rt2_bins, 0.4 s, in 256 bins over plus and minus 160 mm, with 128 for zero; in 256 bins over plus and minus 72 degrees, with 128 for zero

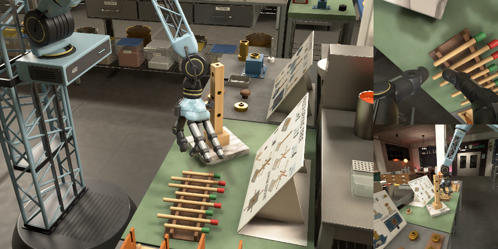R 652 -178 106, -1 -23 -97, 86 -50 11, 21, tips 0 -23 176, 30 122 159, 0 21 178, -30 125 157. Camera 1030 -1271 872, -29 81 -50, 95 32 -2

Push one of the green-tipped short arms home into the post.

0 157 118 117 117 133 72 219 128 128 128 128 128 128 128 128 128 128 128 128
